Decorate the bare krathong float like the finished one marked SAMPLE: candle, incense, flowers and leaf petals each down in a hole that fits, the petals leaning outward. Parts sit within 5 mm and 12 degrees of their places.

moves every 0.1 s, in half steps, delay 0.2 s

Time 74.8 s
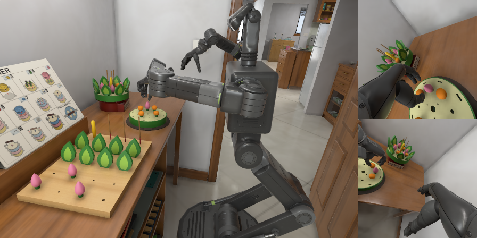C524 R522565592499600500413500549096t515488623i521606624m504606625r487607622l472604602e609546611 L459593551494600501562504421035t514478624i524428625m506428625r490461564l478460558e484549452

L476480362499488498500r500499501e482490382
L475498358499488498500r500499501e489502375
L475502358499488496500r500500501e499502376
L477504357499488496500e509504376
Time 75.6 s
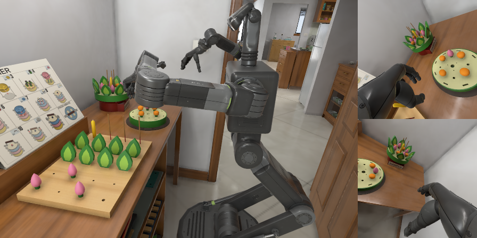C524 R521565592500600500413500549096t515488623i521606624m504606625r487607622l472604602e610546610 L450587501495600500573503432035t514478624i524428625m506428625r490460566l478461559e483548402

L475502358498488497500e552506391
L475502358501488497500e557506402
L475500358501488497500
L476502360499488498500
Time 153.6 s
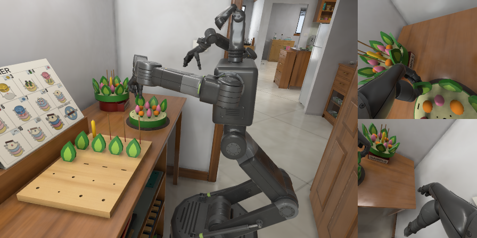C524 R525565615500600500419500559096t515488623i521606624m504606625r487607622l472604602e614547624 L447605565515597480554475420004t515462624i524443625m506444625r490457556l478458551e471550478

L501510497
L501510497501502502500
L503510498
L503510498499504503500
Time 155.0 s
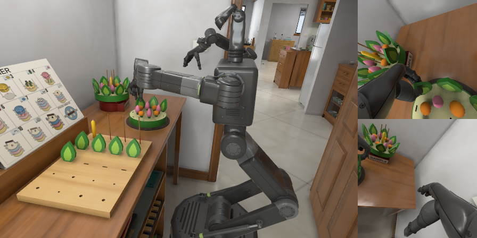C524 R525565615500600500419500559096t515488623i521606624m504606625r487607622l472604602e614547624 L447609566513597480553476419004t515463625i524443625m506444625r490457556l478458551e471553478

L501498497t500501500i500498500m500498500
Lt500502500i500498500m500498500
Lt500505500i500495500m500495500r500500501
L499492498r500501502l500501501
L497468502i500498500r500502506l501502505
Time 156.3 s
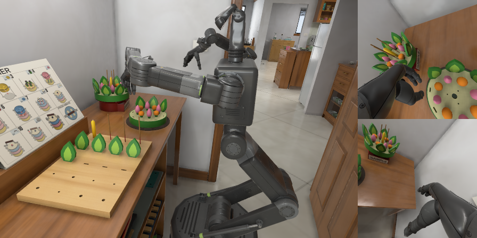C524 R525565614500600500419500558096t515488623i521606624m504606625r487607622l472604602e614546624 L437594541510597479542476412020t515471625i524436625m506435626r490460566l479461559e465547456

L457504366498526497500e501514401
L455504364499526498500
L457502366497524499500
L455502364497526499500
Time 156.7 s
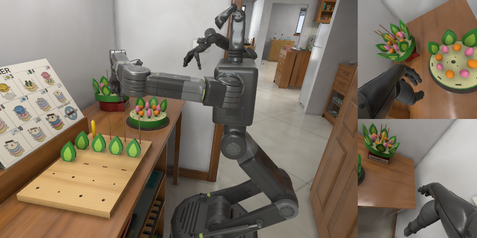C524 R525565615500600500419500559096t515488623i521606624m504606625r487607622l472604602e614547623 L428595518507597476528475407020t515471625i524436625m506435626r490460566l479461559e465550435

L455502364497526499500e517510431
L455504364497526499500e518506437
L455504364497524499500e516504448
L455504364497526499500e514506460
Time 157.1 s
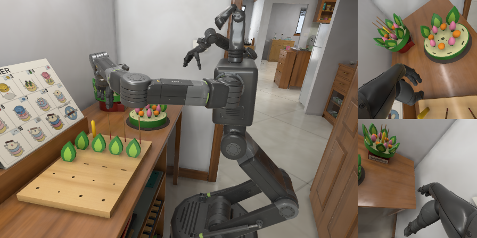C524 R525565615500600500419500559096t515488623i521606624m504606625r487607622l472604602e615546623 L419595491503597474511474404020t515471625i524436625m506435626r490460566l479461559e468553420

L457502366499526498500e512504471
L455504364498526501500e509502477
L458508367498524501500e504500488
L458516372498518501500e499502498
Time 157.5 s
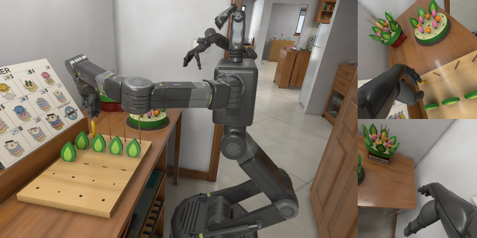C524 R525565614500600500419500559096t515488623i521606624m504606625r487607622l472604602e615546623 L410596464499596473494473404020t515471625i524436625m506435626r490460566l479461559e470554413

L464524387498512501500e497504507
L474532421498508501500
L486534457
L496524483
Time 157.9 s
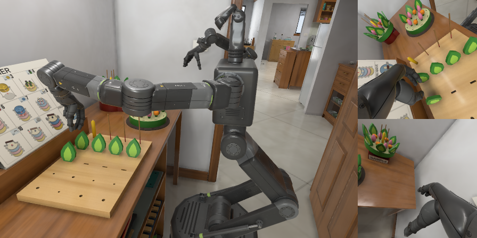C524 R525565614500600500419500559096t515488623i521606624m504606625r487607622l472604602e615546623 L402600439495596474484473405020t515471625i524436625m506435626r490460566l479461559e470555413

L499508496
hold
hold
hold
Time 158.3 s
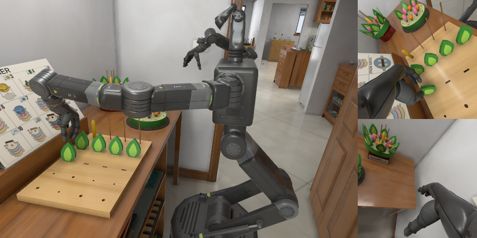C524 R525565614500600500419500559096t515488623i521606624m504606625r487607622l472604602e615546623 L401604436495596473482472406020t515471625i524436625m506435626r490460566l479461559e470556414

hold
L499498503
hold
L501498502
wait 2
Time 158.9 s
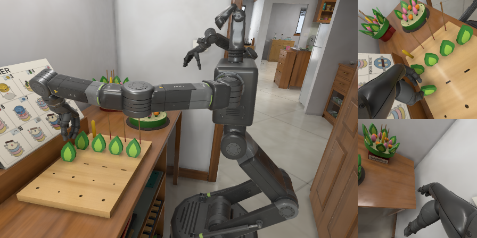C524 R525565614500600500419500559096t515488623i521606624m504606625r487607622l472604602e615546623 L401604436495596473482472406020t515471625i524436625m506435626r490460566l479461559e470556414

hold
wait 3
L500520493
L499540488
L499552484
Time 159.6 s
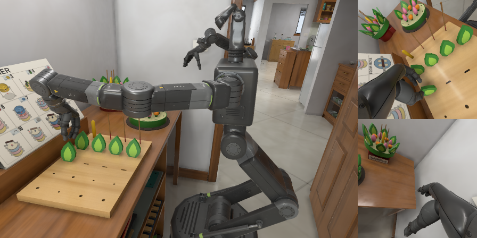C524 R525565614500600500419500559096t515488623i521606624m504606625r487607622l472604602e615546623 L401607436494596473482472406020t515471625i524436625m506435626r490460566l479461559e470557414

L497544485t500496500i500502500m501503500
L499528491t500494500i500505500m501506500
L501510497t500494500
L502500499499500498500t500494500i500505500m500506500
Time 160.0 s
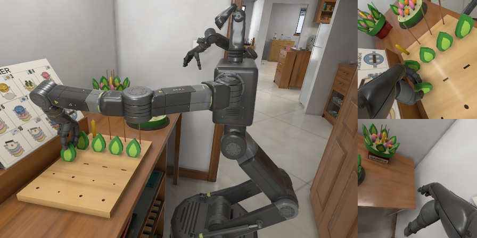C524 R525565614500600500419500559096t515488623i521606624m504606625r487607622l472604602e615546623 L400614434495596473482472405015t515468625i524438625m507438626r490460566l479461559e470561414

Lt500495500i500505500m500506500
L500498500500500500500t500495500i500505500m500506500
Lt500497499i500501500m499502499
Lt501491497i499502499m499504498
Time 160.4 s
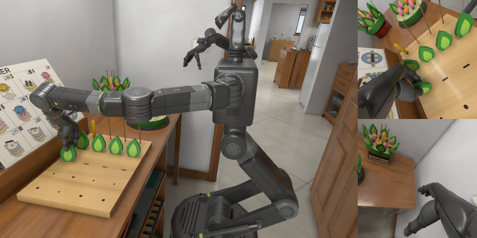C524 R525565614500600500419500559096t515488623i521606624m504606625r487607622l472604602e615546623 L400614434495596473482472406006t515464626i524443626m507444627r490460566l479461559e470561414

Lt501486495i498504498m499506496r500500497l500499498
Lt502483494i498507497m500508496l501500497
L502494499t501485494r500500497l501499497
L502468499t501484494i499508497m499508496r500500497l501499498
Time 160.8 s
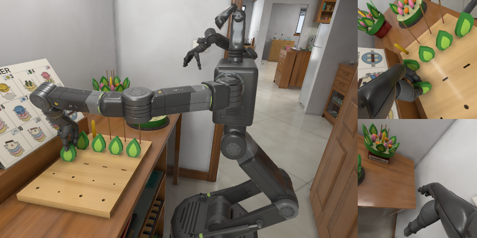C524 R525565614500600500419500559096t515488623i521606624m504606625r487607622l472604602e615546623 L400615434495596473482472406004t515462625i523443625m507444626r490460563l479461557e470561414

L503434501r500500497l500500498
L503396505500506500500i499507498r500500497l500500498
L511372512500514500500e493434514
L522360526500524500500r500499497l500499498
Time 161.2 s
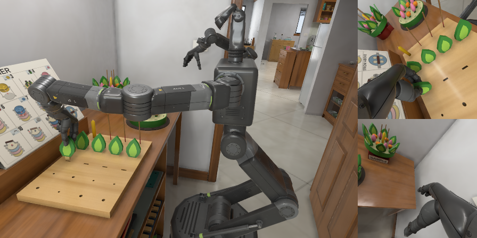C524 R525565614500600500419500559096t515488623i521606624m504606625r487607622l472604602e615546623 L401600434494596473480472406004t515462624i524443625m506444626r490460560l479460554e470556414

L538366539500532500500
L556390563502540499500
L574424583501542497500t501485495r500499498l500499498
L587462598501542497500e508492483
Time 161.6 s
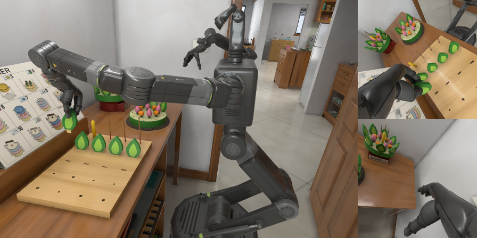C524 R525565614500600500419500559096t515488623i521606624m504606625r487607622l472604602e614547623 L407578442489596475462473412004t515462624i524443626m506444626r490459558l479459552e470544415

L593488608501544497500
L596502612501544497500r499498499
L597506613501544497500
L597506613501542497500e487504530
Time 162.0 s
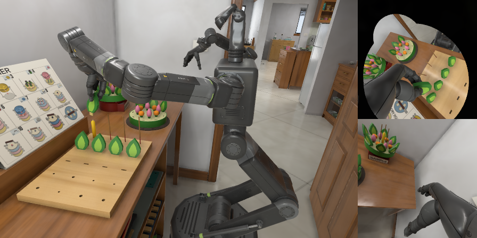C524 R525565614500600500419500559096t515488623i521606624m504606625r487607622l472604602e614547623 L427573466482596479434472430004t515462625i524443626m506444626r490457556l478458551e471544413

L597506613502542496500e484500542
L596506612502542496500e482500553
L596506612503544498500e479500569
L596506612502544499500e482496577
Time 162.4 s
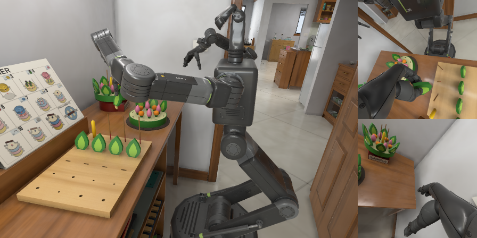C524 R525565614500600500419500559096t515488623i521606624m504606625r487607622l472604602e614547623 L444574485478596485418473449004t515462625i524443626m506444626r490457556l478458551e468544421

L595504610502544499500
L595506610501542497500
L595506610501542497500
L595508610501544497500e502488611
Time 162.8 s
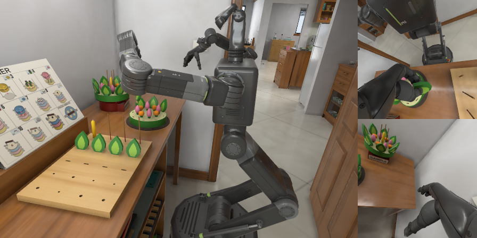C524 R525565615500600500419500559096t515488623i521606624m504606625r487607622l472604602e615546623 L463575508475596492407474476004t515462625i524443626m506444626r490457556l478458551e465544438

L592516607501544497500e513472614
L583544596502540499500e515492603
L571574582502536499500e514526589
L549604556502528499500e507554565
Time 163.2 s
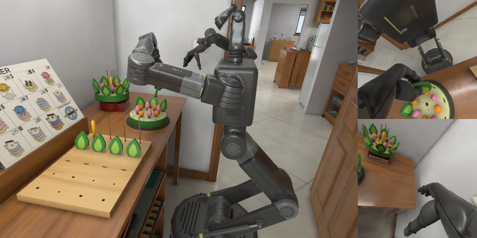C524 R525565615499600500419499559096t515488623i521606624m504606625r487607622l472604602e614546623 L481579530474597499403475504004t515462625i524443626m506444626r490457556l478458551e467541461

L528610532502518499500e504556543
L512592511502510499500
L504560502
L501528497
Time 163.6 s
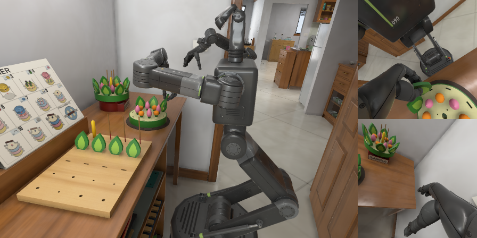C524 R525565615499600500419500559096t515488623i521606624m504606625r487607622l472604602e614546624 L489600539475597503405475518004t515462625i524443626m506444626r490457556l478458551e468551470

L501510497
L499500498
hold
hold
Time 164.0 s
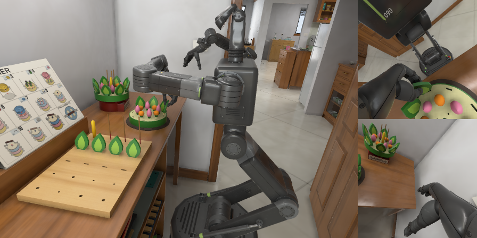C524 R525565615500600500419500559096t515488623i521606624m504606625r487607622l472604602e614546623 L489604539476597503405475518004t515462625i524443626m506444626r490457556l478458551e468554470

hold
hold
L499498496
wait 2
L499498498
hold
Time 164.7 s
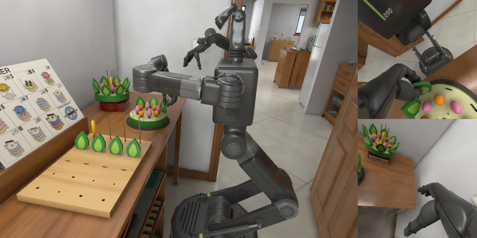C524 R525565615500600500419500559096t515488623i521606624m504606625r487607622l472604602e614546623 L489603539476597503405475518004t515462625i524443626m506444626r490457556l478458551e468554470

hold
hold
Lt500485495i499508497
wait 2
L499500498500502500500
L498504497500508500500
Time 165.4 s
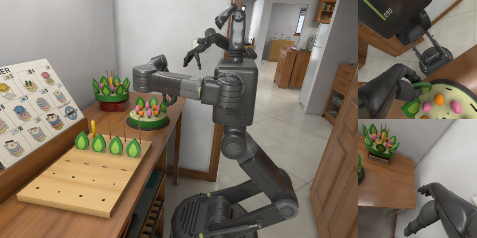C524 R525565615500600500419500559096t515488623i521606624m504606625r487607622l472604602e614546623 L489603539476597503405475518004t514463625i524444625m506444626r490457556l478458551e468554470

L498506497500510500500
L499506496
L501504497
L501506497
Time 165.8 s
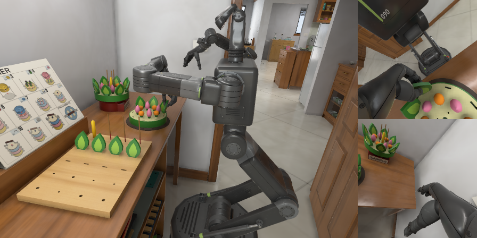C524 R525565615500600500419500559096t515488623i521606624m504606625r487607622l472604602e614546623 L488605538476597504406475523004t514463625i524444625m506444626r490457556l478458551e468555470

L499506498
L499508498
L499510498
L501512497
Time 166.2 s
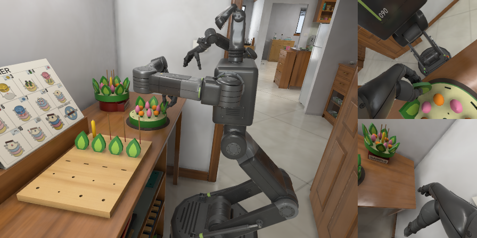C524 R525565615500600500419500559096t515488623i521606624m504606625r487607622l472604602e614546623 L488606538476597504406475523004t514463625i524444625m506444626r490457556l478458551e468556470

L501510497
L501510497
L499510498
hold
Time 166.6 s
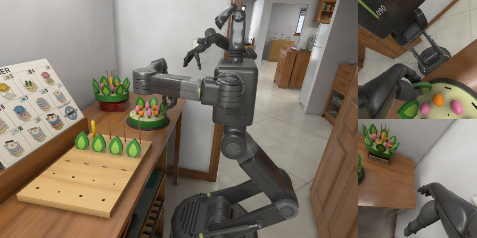C524 R525565615500600500419500559096t515488623i521606624m504606625r487607622l472604602e614546623 L488609538476597504406475523004t514463625i524444625m506444626r490457556l478458551e468557470

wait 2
L501498497t501490497i499505498m500505498
Lt500498500i500501500m500501500
Lt500501500i500499500m500499500
Lt500501500i500498500m500498500
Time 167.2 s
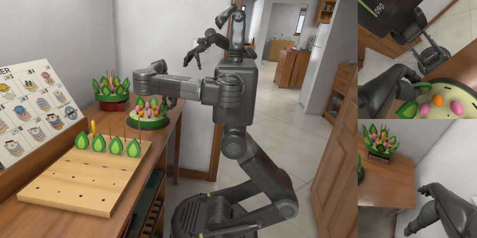C524 R525565615500600500419500559096t515488623i521606624m504606625r487607622l472604602e614546623 L488609538476597504406475523005t514464625i524444625m506444626r490457556l478458551e468557470

Lt500501499m500498499
Lt500502500i500497500m500498500
Lt500505500i500495500m500495500r500501502l500501501
L501492497t501504500r501504503l501503503
L505470497r500501505l501502505
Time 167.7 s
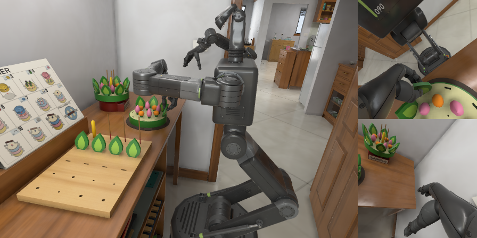C524 R525565615500600500419500559096t515488623i521606624m504606625r487607622l472604602e614546623 L488609538476597504406475523010t514466625i524441625m506441626r490457556l478458551e468557470

L509448489500498500500r500501504e499466496
L499440455501490502500t500502500i499499500m500498500r500499505l500500502
L480446415501478502500m500499499l500499503
L464456387500460500500r500500503
